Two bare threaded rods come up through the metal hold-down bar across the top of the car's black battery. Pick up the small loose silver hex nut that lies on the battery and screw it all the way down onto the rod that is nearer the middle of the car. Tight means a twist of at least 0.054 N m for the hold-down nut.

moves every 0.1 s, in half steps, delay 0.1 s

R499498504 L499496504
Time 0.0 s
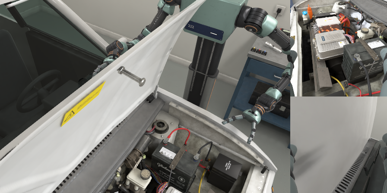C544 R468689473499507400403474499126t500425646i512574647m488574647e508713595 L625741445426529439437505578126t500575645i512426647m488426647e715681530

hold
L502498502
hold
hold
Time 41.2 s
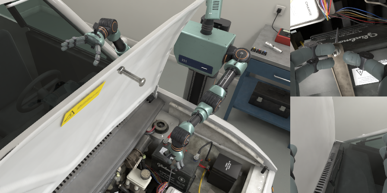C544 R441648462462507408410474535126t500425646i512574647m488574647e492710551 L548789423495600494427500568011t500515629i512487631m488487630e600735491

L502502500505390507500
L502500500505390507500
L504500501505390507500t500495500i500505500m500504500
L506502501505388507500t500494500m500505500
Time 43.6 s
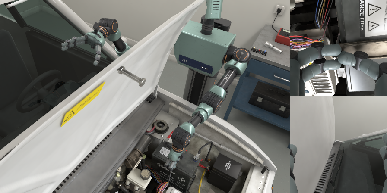C544 R441648462462507408410474535126t500425646i512574647m488574647e492710551 L550790423496600494582507556000t500508628i512495629m488497628e601736491

L500500502495610495500
L500500502497610493500
L497498504495612493500m500499501
L497498504495612493500
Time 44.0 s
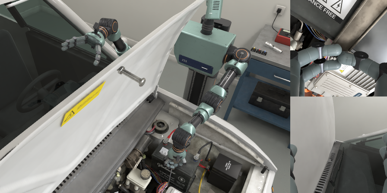C544 R441648462462507408410474535126t500425646i512574647m488574647e492710551 L550790422496600494598503479000t500508628i512496629m488497629e601735490

L497498506495614493500
L497498506495612493500
L497498508495610493500
L497498508495610493500
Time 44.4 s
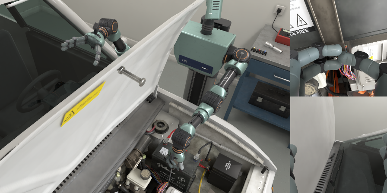C544 R441648462462507408410474535126t500425646i512574647m488574647e492710551 L550790422496600494551497414000t500508628i512496629m488497628e601734490

L497500510495612493500
L499500510497610493500
L499500510497604493500
L501500510497566495500
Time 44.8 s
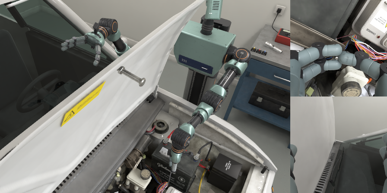C544 R441648462462507408410474535126t500425646i512574647m488574647e492710551 L549790422496600494474493404000t500509629i512496629m488497629e600732489

L501500508498526498500
hold
hold
L503498508t500497499
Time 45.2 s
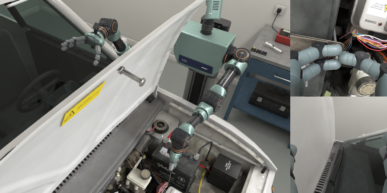C544 R441648462462507408410474535126t500425646i512574647m488574647e492710551 L549790422496600494462493408000t500509629i512496629m488496629e600732489

L503494508502492502500t500499499i500498501m500498501
L503492508503454505500t500503500i500494502m500494501
L505492507503412505500t500505500i500491502m500491501
L505492507505390505500t500505500i500491502
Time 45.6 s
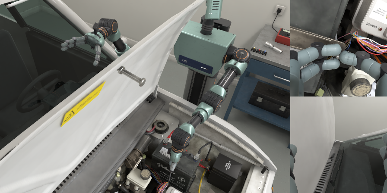C544 R441648462462507408410474535126t500425646i512574647m488574647e492710551 L549789422496600494494494400002t500511629i512492630m488492630e600733490

L505494505505388507500
L506496503505388507500i500498500
L506498503505390507500
L506498503505388507500
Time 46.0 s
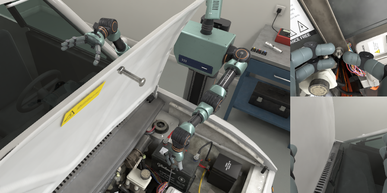C544 R441648462462507408410474535126t500425646i512574647m488574647e492710551 L549789423496600495561498421011t500515629i512487631m488487630e600734490

L505498505505388507500
L503498507505392507500
L503498507505388507500
L503496507505390507500
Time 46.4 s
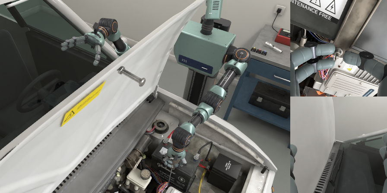C544 R441648462462507408410474535126t500425646i512574647m488574647e492710551 L550789423495600494600505502011t500515629i512487631m488487630e601735490

L501496504505388507500
L501498504505388505500
L501496504505390505500
L501496504505390507500
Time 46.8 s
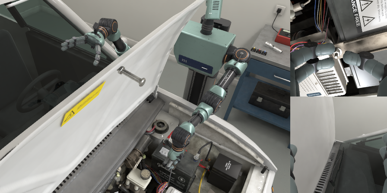C544 R441648462462507408410474535126t500425646i512574647m488574647e492710551 L549789423496600495567507574011t500515629i512487631m488487630e600735490

L499496504503388507500
L501498504503388507500
L501498504505390507500
L502500502505392507500
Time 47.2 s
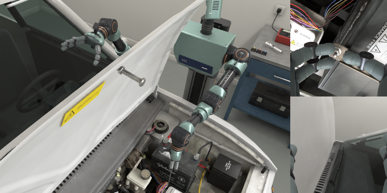C544 R441648462462507408410474535126t500425646i512574647m488574647e492710551 L549789424496600494501506600011t500515629i512487631m488487630e600735491

L500498500505390507500
L500498502505388507500
L502498502505386507500
L502500502503390507500
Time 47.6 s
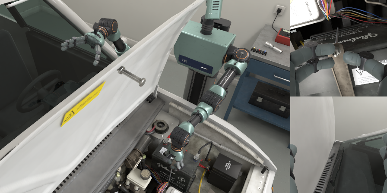C544 R441648462462507408410474535126t500425646i512574647m488574647e492710551 L549789423496600495427501569011t500515629i512487631m488487630e600734490

L504500501503390507500
L504502501505390507500
L504502501505390507500t500495500i500504500m500504500
L504502501505388507500t500494500i500505500m500505500
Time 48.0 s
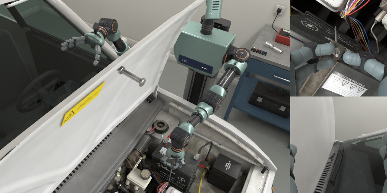C544 R441648462462507408410474535126t500425646i512574647m488574647e492710551 L548790423496600494400495494011t500515629i512487631m488487630e600733490

L504502503503396507500i500505500
L504500503501436504500t500496500i500500499m500505500
L503500505502482500500t500501500i500499500m500505500
L503500505498540498500t500500499i500502499m500500499
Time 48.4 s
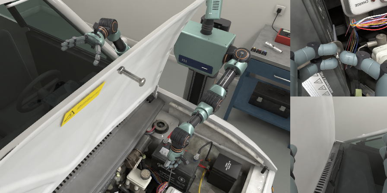C544 R441648462462507408410474535126t500425646i512574647m488574647e492710551 L548790422495600494421492439002t500510630i512490631m488493630e600733490

L503500507497588495500t500498498i500504499m500500499
L503498507495608493500
L503498507495612493500
L503498507495610493500m500501500
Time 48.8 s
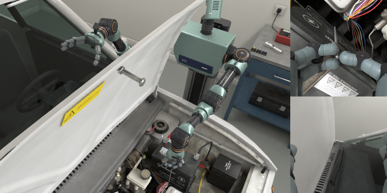C544 R441648462462507408410474535126t500425646i512574647m488574647e492710551 L549790423496600494400496507000t500510629i512491631m488493629e600734490

L503498507495610493500i500504498
L503498507495612493500
L503498507495610493500
L505498507495610493500
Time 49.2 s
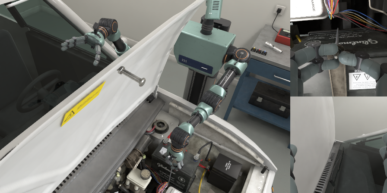C544 R441648462462507408410474535126t500425646i512574647m488574647e492710551 L549790423496600494437502578000t500509628i512492630m488494629e600734490

L505500507495610495500t500498500
L506500503495612495500i500501500
L506498501495610493500m500501500
L504498501495612493500i500501500
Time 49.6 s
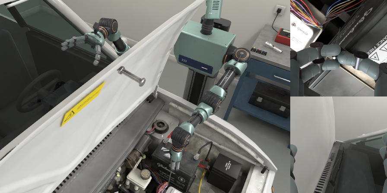C544 R441648462462507408410474535126t500425646i512574647m488574647e492710551 L549790424495600494514507599000t500507628i512494629m488496629e601736491

L504498501495612493500t500499499
L502498500495610493500
L502498502495612493500t500498499
L502498502495610493500
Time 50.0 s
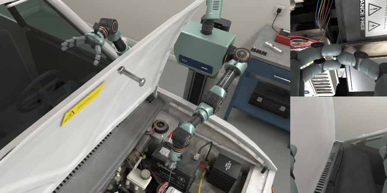C544 R441648462462507408410474535126t500425646i512574647m488574647e492710551 L550790423496600494582507557000t500508628i512495629m488497628e601736491

L500498502495612493500
L500498502495612493500
L497498504495610493500i500501501
L497498504495610493500
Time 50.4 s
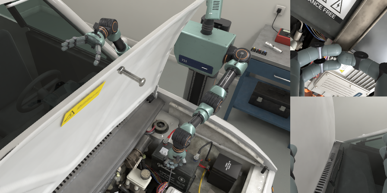C544 R441648462462507408410474535126t500425646i512574647m488574647e492710551 L550790422496600494597503478000t500508628i512496629m488497628e601735490

L497498506497610493500
L497498506497610493500
L497498508495610493500
L497498508495610495500
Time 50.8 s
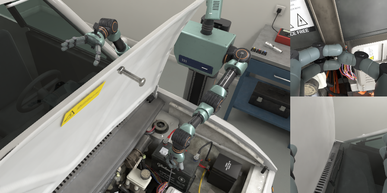C544 R441648462462507408410474535126t500425646i512574647m488574647e492710551 L550790422496600494551497414000t500508629i512497629m488496629e600733489

L499498508495612493500
L499500510495612493500
L499500510495604493500
L501500510499566496500
